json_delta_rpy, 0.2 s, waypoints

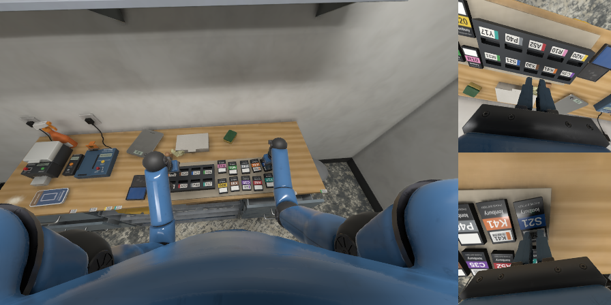R 513 -266 44, 0 0 -100, 19 -98 0, 13. L 444 247 183, 30 2 -96, -8 100 0, 13. Base. Camera 100 -4 869, 54 -3 -84, -6 -100 0

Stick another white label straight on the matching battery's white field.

{"right": {"position": {"x": 0.2, "y": 0.0, "z": -1.3}}, "left": {"position": {"x": -0.3, "y": 0.0, "z": 0.1}}, "base": {"forward": 0.1, "left": -0.1, "turn_left": 0.0}}
